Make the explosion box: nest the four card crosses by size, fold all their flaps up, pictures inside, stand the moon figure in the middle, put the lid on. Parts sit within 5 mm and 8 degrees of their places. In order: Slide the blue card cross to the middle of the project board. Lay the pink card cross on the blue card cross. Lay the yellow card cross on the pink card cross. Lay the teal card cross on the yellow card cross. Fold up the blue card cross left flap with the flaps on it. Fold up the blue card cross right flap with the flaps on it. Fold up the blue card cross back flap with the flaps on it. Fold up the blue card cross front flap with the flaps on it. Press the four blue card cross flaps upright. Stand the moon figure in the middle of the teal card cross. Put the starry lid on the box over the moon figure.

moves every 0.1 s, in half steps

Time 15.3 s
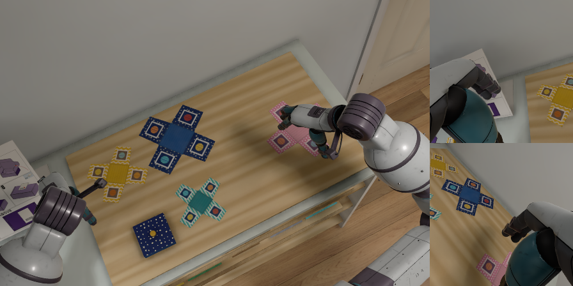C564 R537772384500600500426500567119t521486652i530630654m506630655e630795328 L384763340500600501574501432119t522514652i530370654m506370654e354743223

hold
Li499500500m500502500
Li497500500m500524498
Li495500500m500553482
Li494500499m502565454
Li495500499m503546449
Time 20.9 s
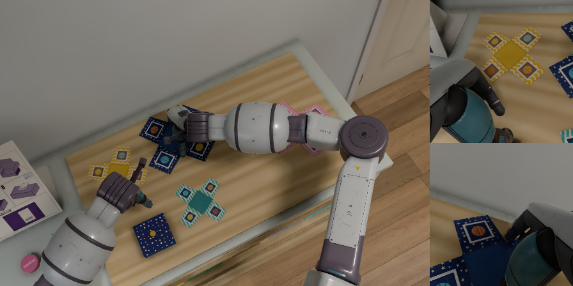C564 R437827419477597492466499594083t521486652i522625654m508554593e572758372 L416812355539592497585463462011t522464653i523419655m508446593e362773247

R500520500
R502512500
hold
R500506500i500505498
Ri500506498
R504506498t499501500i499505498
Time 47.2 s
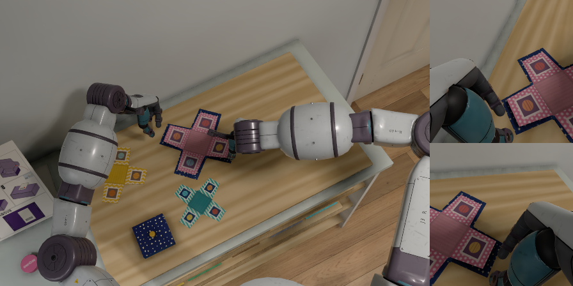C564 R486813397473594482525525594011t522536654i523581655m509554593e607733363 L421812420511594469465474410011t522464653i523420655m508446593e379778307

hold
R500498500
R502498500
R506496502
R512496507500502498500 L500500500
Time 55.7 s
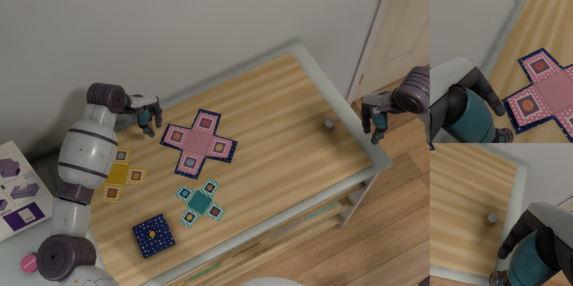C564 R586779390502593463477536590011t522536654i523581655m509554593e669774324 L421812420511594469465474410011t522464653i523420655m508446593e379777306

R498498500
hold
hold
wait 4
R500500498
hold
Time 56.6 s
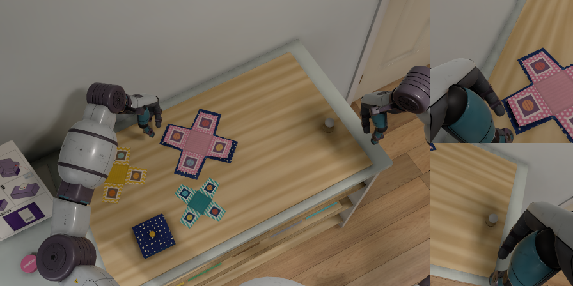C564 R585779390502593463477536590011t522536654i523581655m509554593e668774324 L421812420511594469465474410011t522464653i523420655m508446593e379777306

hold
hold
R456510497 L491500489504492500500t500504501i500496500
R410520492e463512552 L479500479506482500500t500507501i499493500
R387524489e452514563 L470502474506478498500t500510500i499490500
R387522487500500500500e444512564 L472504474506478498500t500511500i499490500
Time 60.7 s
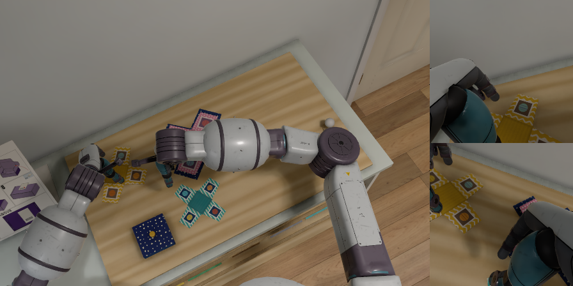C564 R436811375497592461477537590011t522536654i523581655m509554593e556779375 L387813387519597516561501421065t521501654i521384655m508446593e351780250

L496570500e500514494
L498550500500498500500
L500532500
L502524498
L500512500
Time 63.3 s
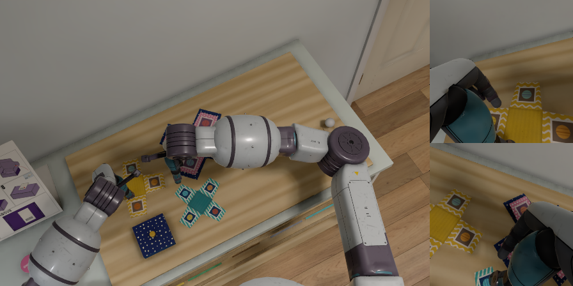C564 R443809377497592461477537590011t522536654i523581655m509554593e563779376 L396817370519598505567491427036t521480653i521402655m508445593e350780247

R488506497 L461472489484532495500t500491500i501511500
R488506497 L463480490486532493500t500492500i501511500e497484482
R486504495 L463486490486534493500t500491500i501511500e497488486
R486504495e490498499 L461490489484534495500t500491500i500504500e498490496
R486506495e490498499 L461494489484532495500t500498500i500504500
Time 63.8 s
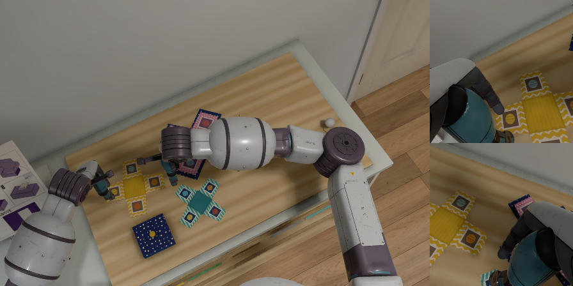C564 R440810376497592461477537590011t522536654i523581655m509554593e559780376 L386813366522596485542477412016t521467653i523416655m508445593e350777244

R486502497e490496499 L462494492484532495500t500497500i500503500
R488504497 L462496492484532495500t500498499i500504499m500500499
R488504497 L463494490484532495500t501490498i502510498m500500497
R488504497 L467494490486530495500t500499500i500501500m500501500
R492504497 L478496495490520497500t500497500i500502500m500501500
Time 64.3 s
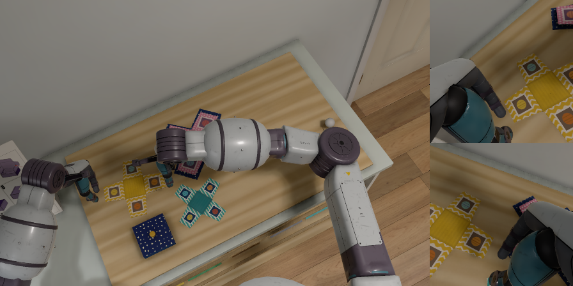C564 R437811375497592461477537590011t522536654i523581655m509554593e556779375 L377811363520593468517465408006t522461652i524424654m509446591e350776247

Lt499504501i499496501m500500502
L500500500
Lt500502501
hold
Li500499500
hold
L502500502
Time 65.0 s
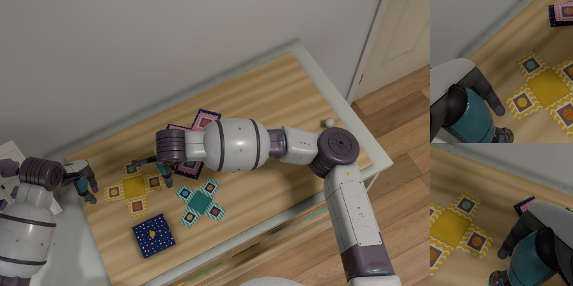C564 R436811375497592461477537590011t522536654i523581655m509554593e556780375 L376811363519592466514463408012t522465654i523420655m509446593e350776248

hold
hold
hold
R489532509501490492500 L496530504499504510500
R483562519503482484500 L491558509497508518500
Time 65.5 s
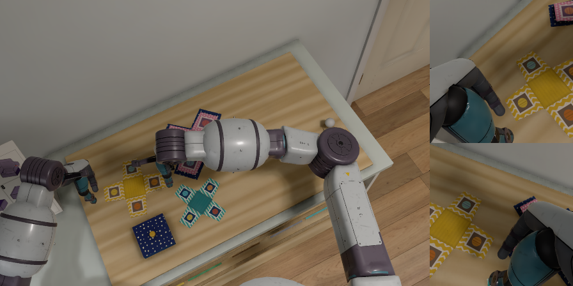C564 R436812375498592461477537590011t522536654i523581655m509554593e555780375 L376811363518592466514463408012t522465654i523419655m509446593e350777249

R483570515503486488500 L495568510497506514500e503512512
R489552507502494496500 L500554506e500506498
R498534500 L504536500
R500520496 L504520498
R500512498i500501500 L502510498
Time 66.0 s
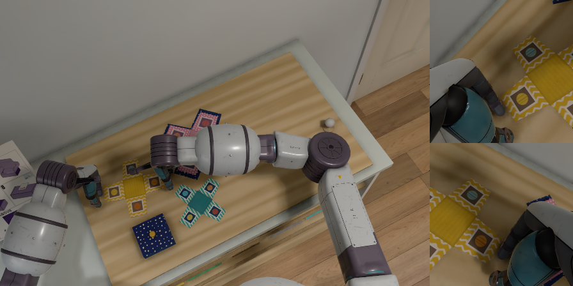C564 R434825378507593463471537588011t522536654i523579655m509554593e551784374 L376825365509593464514463408011t522465654i523420654m509446593e351779250

R500512500i500502500
L498506500
Ri499504501
Ri499506501 Li499497501
R494506498 L504504500
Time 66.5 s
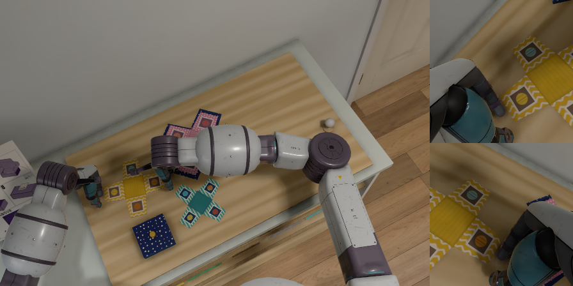C564 R434826378507593463471537588010t522536654i524577654m509554593e551785374 L376825365509593464514463408011t522465654i524421654m509446593e351779249

R488506497i499507501 L508506503i499496502
R486506497 L512506505
R488506497i499507502 L512506503i499495501
R492506497i499508502 Li499494501
Li499493501
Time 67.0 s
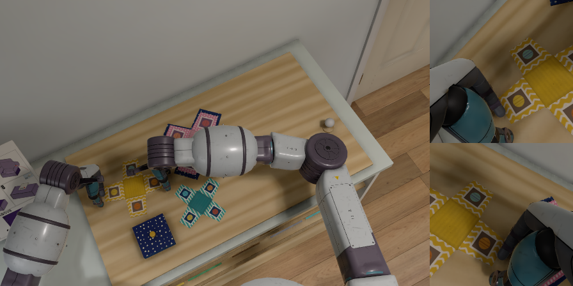C564 R432825377507593463472537588010t522536654i523579654m509554593e549784374 L377825365509593464515463408011t522465654i523421655m509446593e351779250

Ri499509502
R494508500 Li499493501
L504508502
Ri499509501
hold
Ri499510501 Li499493501
hold
hold
Ri499509502
Ri499509502
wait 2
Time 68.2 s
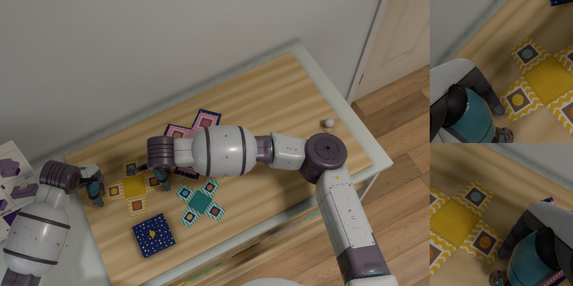C564 R432825377507593463472537589011t522536654i523581655m509554593e549784374 L377825365509593465515464408012t522465654i523418655m509446593e351779250

Li499495501
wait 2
Ri499509502
hold
R494508498 L504508502i500496501
R492504499 L504504502
R492498501 L504498504i500497501
R492490501e494488500 L504490504i500498500
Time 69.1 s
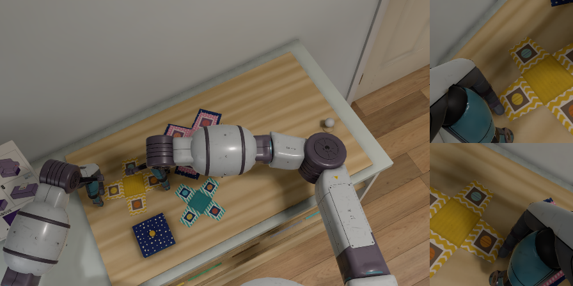C564 R431824378508593463472537588014t522536654i522585656m509554593e548784374 L377824365509593464515463408013t522465654i522416656m509446593e351779250

R492486499i500505501e494486500 L506484502
R494488498i500501500e496492500 L506486500
Ri501497500e498500500 Li500501500
Ri501496499 Li500502500
Ri501495499 Li501503500
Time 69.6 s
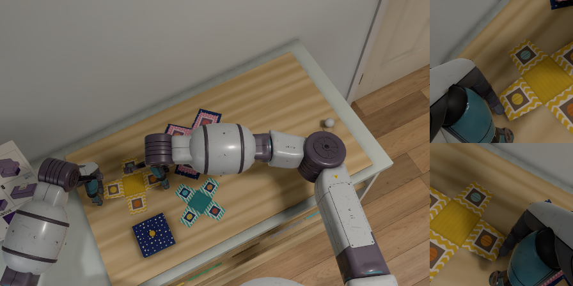C564 R431822378508593463472538588015t522536654i522587656m509554593e548782374 L377822365509593464515463408013t522465654i523416655m509446593e351778251

Ri501495499
Ri501495499 L506500502i501503499
Ri501495499
Ri501496499
Ri501497499 Li500501500
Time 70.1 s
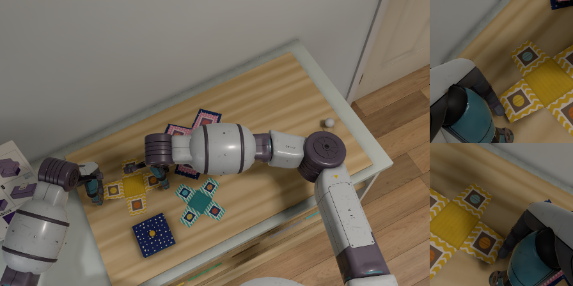C564 R431822378508593463472538588012t522536654i523581655m509554593e548782374 L377822366509593464515463408012t522465654i523420655m509446593e351778251

Ri501497499
R496496498498502506500 L504498500500500494500
R498492498495504514500 L502492500501496484500
R500488498495506522500 L500488500503494478500
R502486496494508524500i500500501 L500488498505492478500
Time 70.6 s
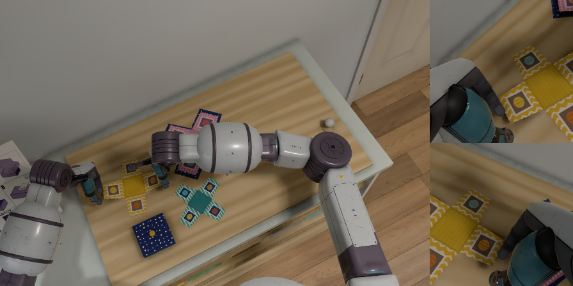C564 R431821378499592461472537589010t522536654i523579654m509554593e552784374 L377821366517592465515463408011t522465654i523420655m509446593e351779249

R502484496497508520500i500501501 L500486498505494482500
R500476496501504512500 L500478498507496488500i500499500
R500462496505502508500i500501500e512478505 L500462496510498495500
R500442496508502505500i500501500 L500442494510498499500
R502426494510502503500 L500426494510498501500e497476486
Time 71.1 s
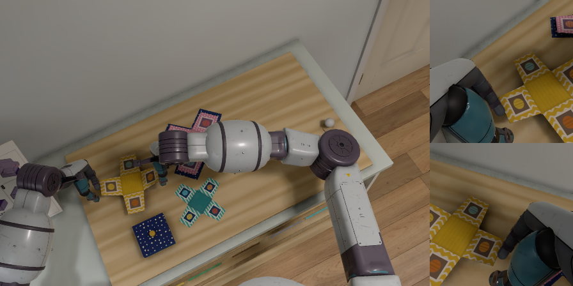C564 R431813377488592464472532591011t522536654i523580655m509554593e557783375 L377813365526593473515468406012t522465654i523419655m509446593e350778245

R500422494512502503500i500501500 L502422496512498503500
R500438496510502503500 L502438496510498503500
R500470498 L500470498
hold
R498502502500500500500
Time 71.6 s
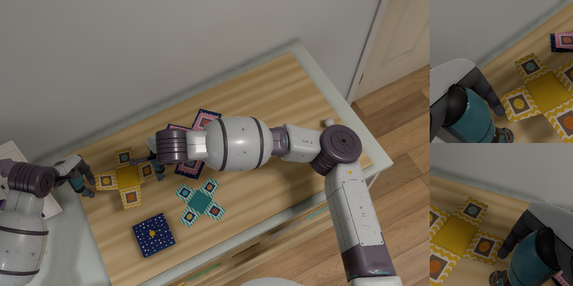C564 R431800377486594470473526593011t522536654i523581655m509554593e557776375 L378800364525595479517475405012t522465654i523419655m509446593e349774243

hold
hold
L502498498
R502500500 L502496500
hold
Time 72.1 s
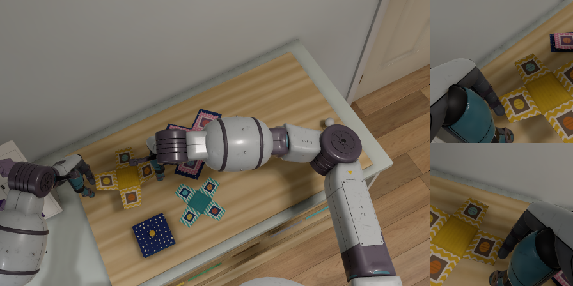C564 R431800377486594470473525593011t522536654i523581655m509554593e556776375 L378800364525594479517474405012t522465654i523419655m509446593e349774243

Ri499500500
hold
L500500498
hold
hold
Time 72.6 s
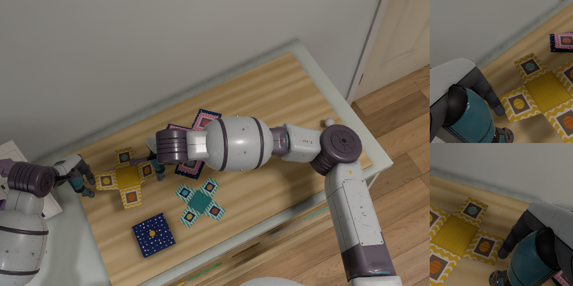C564 R431800377486594470473525593011t522536654i523581655m509554593e557776376 L378800364525594479517474405012t522465654i523419655m509446593e349774243

R518500507500506500500 L517500519500504500500
R539500517500512500500 L535500540500510500500
R560500528500518500500 L558500562500518500500i500499501
R574502535500522500500e564500502 L569500575500522500500
R578500535500524500500e570498503 L577502581500524500500
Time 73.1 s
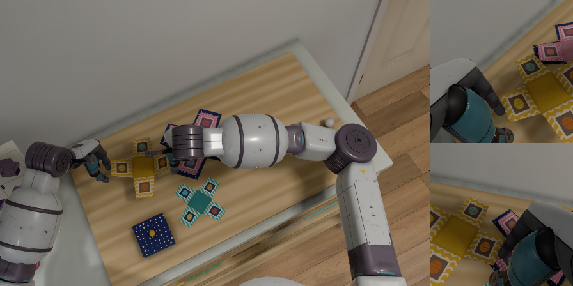C564 R444800383481594473487525596011t522536654i523581655m509554593e566776376 L390800378523594476504474403012t522465654i523418656m509446593e352775257

R578498533498522500500e568500500 L575500579500524500500i500501500e532498598
R576500533498522500500e562504498 L575502577500524500500e538496597
R572498535500524500500e560500496 L575498579502524500500i500501499e542496593
R572502533500522498500e557500494 L577502577502524500500e544500593
R570502533500522498500e555500494 L577500577502522500500e550498591
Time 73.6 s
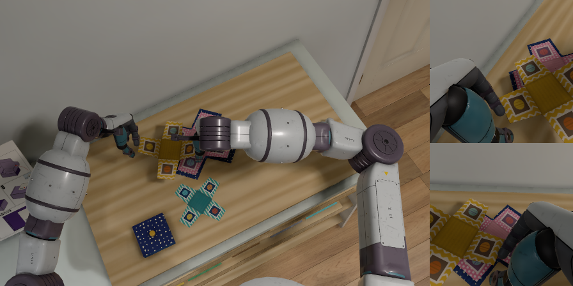C564 R462800391476594476505526597011t522536654i523581655m509554593e584777375 L408800397517594472484474405012t522465654i523420655m509446593e363775283

R568498535500522500500e553500491 L577500577502522500500e556498594
R566502532500522500500e551502491 L577504575502522500500e560498588
R562522530500520500500i500499500e547512491 L572522569500520500500e559504576
R550542525500518500500e545520489 L560542558500518500500
R529556516 L536558536
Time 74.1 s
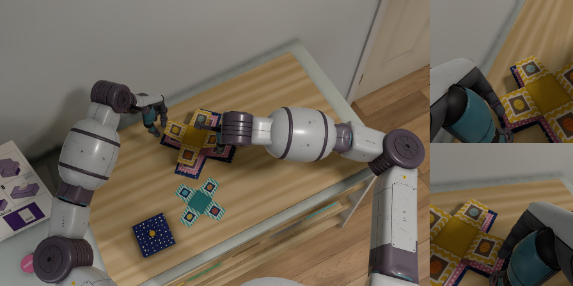C564 R479804399472594481524526594011t522536654i523580655m509554593e597779373 L427804415511594469466474410012t522465654i523420655m509446593e378775305

R510554507500504498500 L513556515
R500536498 L498534500
L496512496
R500498500 L500498498502500500500
hold
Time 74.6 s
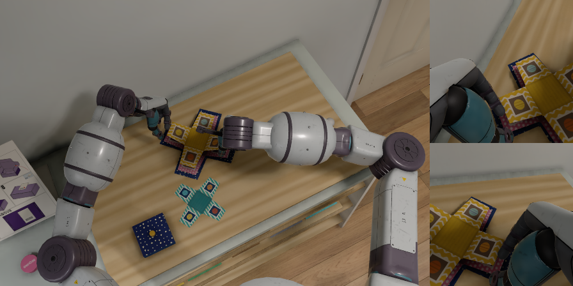C564 R480812400472594482525525593011t522536654i523580655m509554593e599783372 L428812417511595469465475410012t522465654i523419655m509446593e379779306

hold
Ri500501500
R498500500 L498502500
R498500502
hold
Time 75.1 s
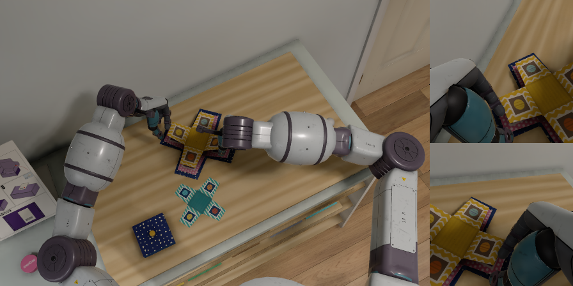C564 R480812400472594482525525593011t522536654i523581655m509554593e599783372 L428812417511595469465475410012t522465654i523419655m509446593e379779306

L500500502
Li499499501
hold
hold
Ri500500499
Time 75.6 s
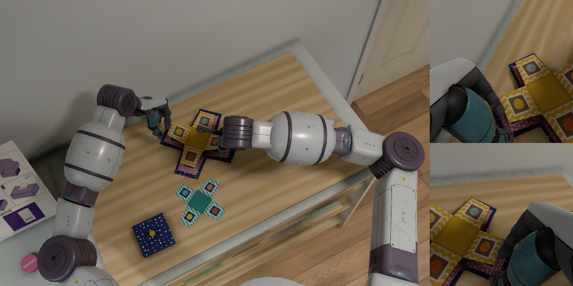C564 R480812400472594482525525593011t522536654i523581655m509554593e599783372 L428812417511595469465475410012t522465654i523418656m509446593e379779306

R500508500 L500506498i500501499
R500524498500498500500 L500520496
R500532498 L500528496500498500500
R500530500 L500528498
R502522500i499500501 L500522500
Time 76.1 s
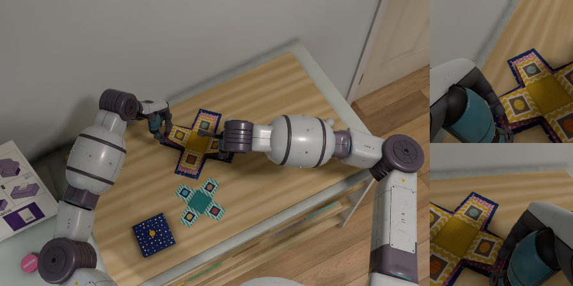C564 R480818400472594482525525594011t522536654i523581654m509554593e599786372 L428817417511595469466475409012t522465654i523419655m509446593e378782305

R502516500 L500516500
R504514498 L500514500
R504518498 L498518500
R506524498e512506497 L498524500
R506526498 L498524502
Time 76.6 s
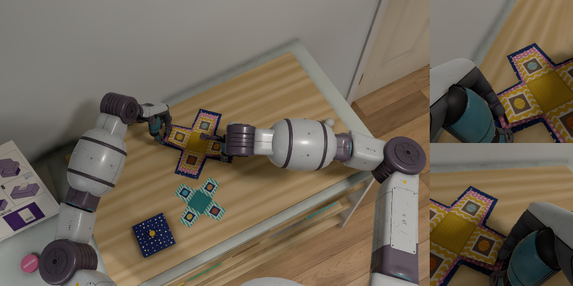C564 R481823400473594482525525593011t522536654i523581655m509554593e601788371 L427822417511595470467475409012t522465654i523419655m509446593e378784305

R506518496 L496518502
R510506495 L490506503e498496498
R514488495 L486490505
R514468497 L486470503
R510454497i500500499 L492456501
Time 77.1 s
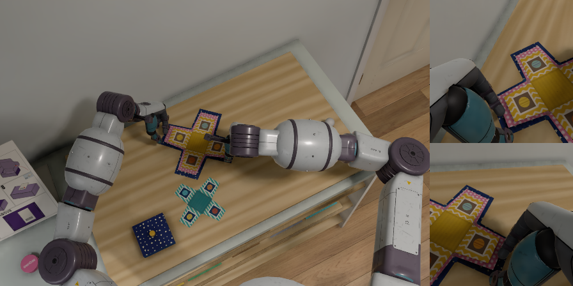C564 R484820399472594482525525594011t522536654i523581655m509554593e604788370 L425820418511595469466475409012t522465654i523419655m509446593e378783305

R506448498i500500499 L496446502
R502458498i500500501e498474504 L498454502
R500476500i500500501
L500496500
hold
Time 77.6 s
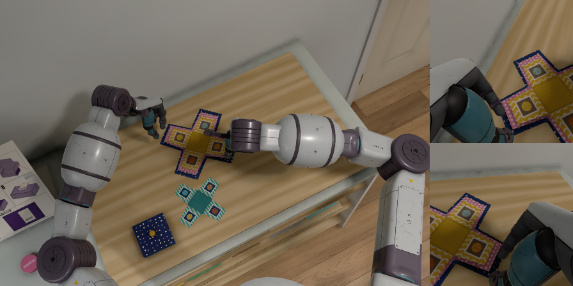C564 R485813398472594482525525594011t522536654i523581655m509554593e604784371 L424812418511595469466475409012t522465654i523419655m509446593e379780306

hold
L500500500
hold
hold
R502500500
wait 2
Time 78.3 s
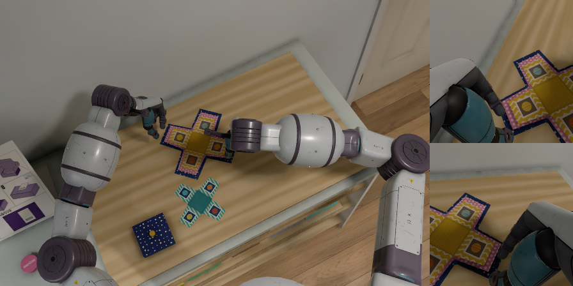C564 R485813398472594482525525594011t522536654i523581655m509554593e604784371 L424812418511595469466475409012t522465654i523419655m509446593e379780306

hold
R495498456496504500500 L506500464498506502500e481496479
R490496413492510499500e486482505 L515498427498514506500e465496460
R485494389492514497500e486444507 L516494407498516506500e459502451
R487492389492514497500e481426509 L516494407496516506500e465502452
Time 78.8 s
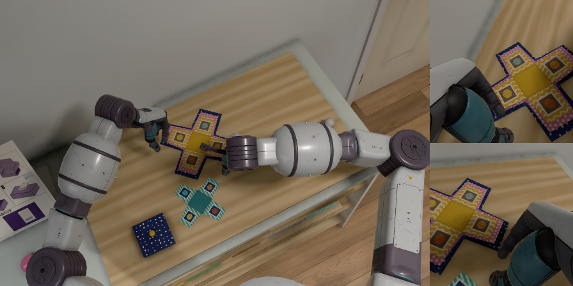C564 R483812381471594480532529590011t522536654i523581655m509554593e602779372 L427812404505594468459472413012t522465654i523419655m509446593e373779299

R489496391490512497500e478426507 L518498411494516506500e469498456
R489500393490512497500e470426506 L520500413494516506500e471496458
R489498393490512497500e464428506 L518498413494516506500
R489496391488512497500e458420501 L516496409494516506500
R489494389488512497500e452436503 L518494409496516506500
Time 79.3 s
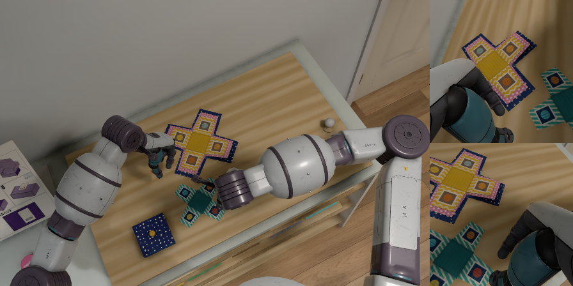C564 R480811353470592477542535584011t522536654i523581655m509554593e595760373 L431811380494593464449466421012t522465654i523419655m509446593e365778287

R491496397490512495500e443464506 L517496417496514506500
R494502435492508495500 L510502447494510504500
R495498478
R500500500498500500500 L500502500498500500500
hold
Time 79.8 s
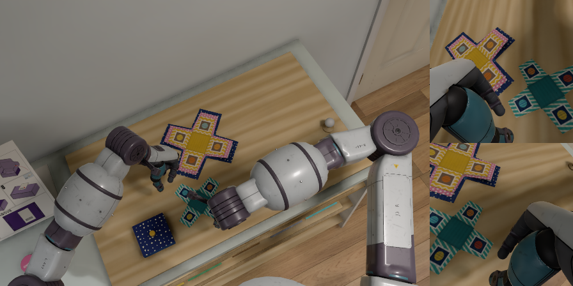C564 R478811342470592475547537580011t522536654i523581655m509554593e587755374 L433811371489592463445463425012t522465654i523419655m509446593e362778282

hold
hold
L500500500
hold
R498502500
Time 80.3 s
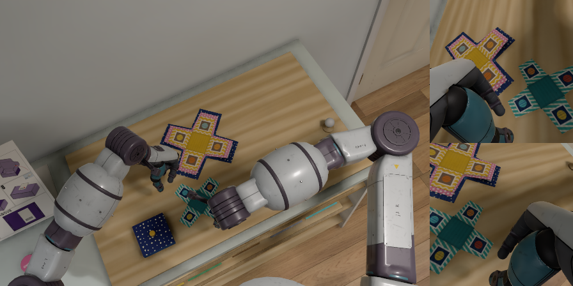C564 R478811342470592475546537580011t522536654i523581655m509554593e587755374 L433811371489592463446463425012t522465654i523419655m509446593e362778282

hold
hold
hold
R503532508495494492500 L504530504505508508500
R503562516491488485500 L507560509509514515500
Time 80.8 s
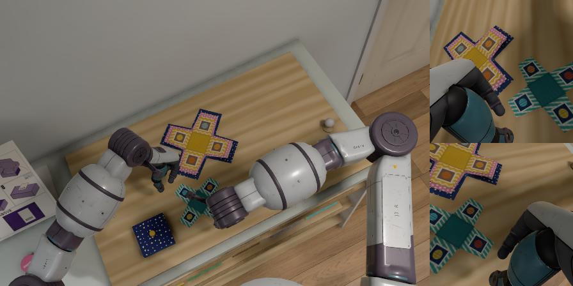C564 R479815342474592472545537581011t522536654i523581655m509554593e586756374 L433815371484593465444463426012t522465654i523419655m509446593e362779282

R501568514493490488500 L508570507507510512500
R497552508 L504554502504504504500
R498536500 L502534498
R500522498 L502522496
R500512498 L502512498
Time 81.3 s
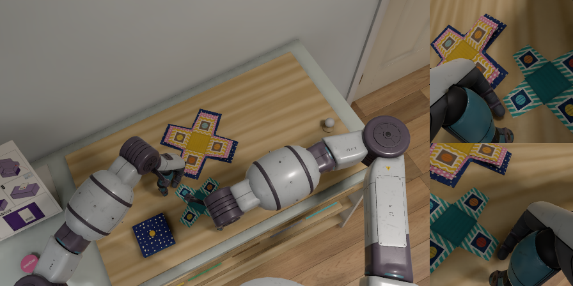C564 R479825344479593469544537582010t522536654i524578655m509554593e585764375 L434825372480593468443463426011t522465654i523421654m509446593e363784282

hold
Ri499504500
Li500496501
Ri499506501 Li499495501
R494504502i499506502e496494500 L502504496
R490504505i499507502 L507504492i499494502
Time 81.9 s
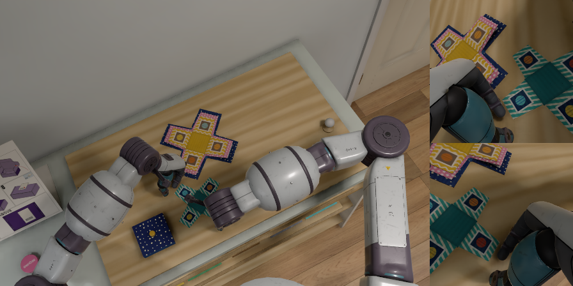C564 R478826344479593470544537582010t522536654i523578654m509554593e584763375 L434826372480593468443463426010t522465654i523422654m509446593e363784282

R488504507 L511506491i499494502
R489506507i499507501 L511506493i499494501
R491506507i499507501
Ri499508502 Li499493501
hold
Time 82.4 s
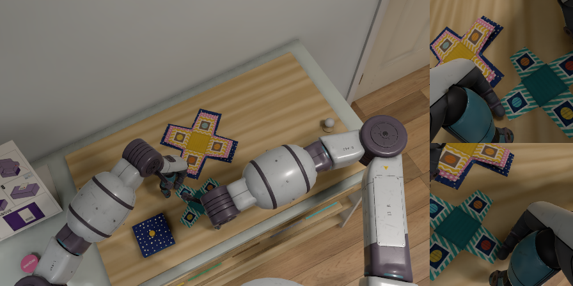C564 R477825345479593469545537581010t522536654i523579654m509554593e583763375 L436825371480593469444463426011t522465654i523421654m509446593e363784282

Ri499509502
Li499493501
Ri499509502
R496506504i499510502 L504508498i499493502
Li499493502
L504508496
Ri499510501 Li499492501
R494508504
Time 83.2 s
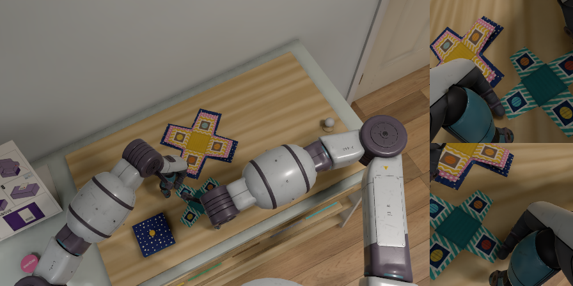C564 R476825345479593469545537581011t522536654i523580655m509554593e583763375 L436825370480593469444463426011t522464654i523420655m509446593e363784282

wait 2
R496508506i499510501
hold
R496506506 L506508498
R498500506 L506502500
R497494508i499509502 L506496500
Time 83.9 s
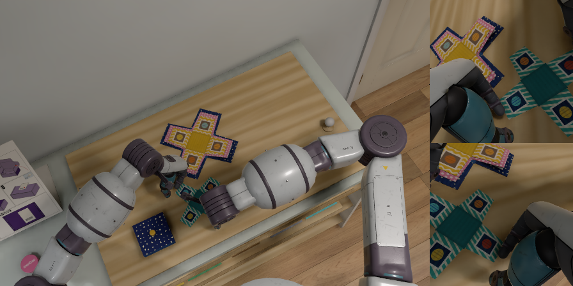C564 R476825345479593469545537581012t522536654i523582654m509554593e583763375 L436825371480593469444463426012t522464654i523418655m509446593e363784282

R498488506i499507502 L506488498
R496486504i499504501 L506484498i500498500
R496490504i500499500 Li501502499
R496494502i501497500 Li501503499
Ri501495500 Li501503500
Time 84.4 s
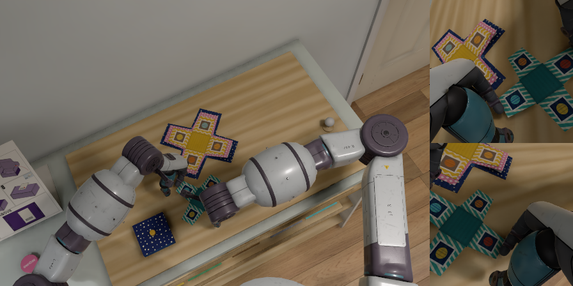C564 R476823345479593469545537581015t522536654i522589656m509554593e583762375 L436822371480593468444463426014t522465654i522415655m509446593e363783283

Ri501494499 Li501503500
Ri501494499 Li501503500
Ri501495499 Li501503500
Ri501496499 Li501503499
Ri501496499
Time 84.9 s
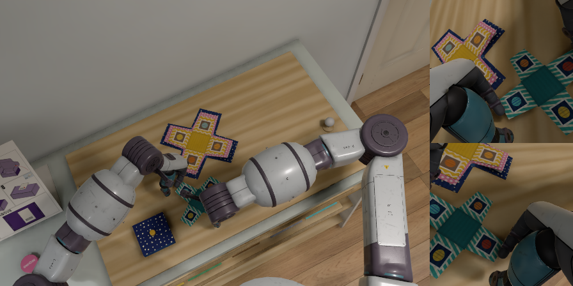C564 R476823345479593469545537581012t522535654i523582655m509554593e583762375 L436822371480593468444463426012t522465654i523419655m509446593e363783283

hold
hold
hold
R500494500505502510500 L502496498493498491500e500496502
R502488498509506519500 L500490500487494483500i500500501
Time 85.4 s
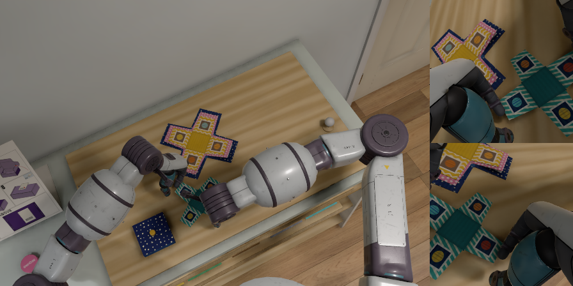C564 R476823345479593469545537581011t522536654i523580655m509554593e584762375 L436822371480593468444463426012t522465654i523420654m509446593e363782283

R502486498511510521500 L500488502485492481500
R502486498511510517500i500501500 L498488500489492483500
R500482498511506511500 L496482500495494486500
R498470498512502503500e492468497 L496472498501496488500
R498448496510502499500i500501500 L496450498505498492500
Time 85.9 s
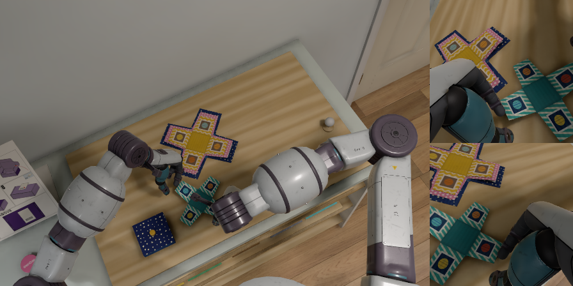C564 R476817345465592481546534582011t522536654i523580654m509554593e588760374 L436817371497592460443466425011t522465654i523420655m509446593e362783281

R498432494508502497500e480440495 L498432496509498493500e496490494
R498424496509502493500e479410487 L498422496511498493500e491472485
R496430498511502493500i500501501e477402482 L498430494509498493500e489468483
R496454498e485438485 L498454496506498496500i500499499
R498484498502500498500e492482495
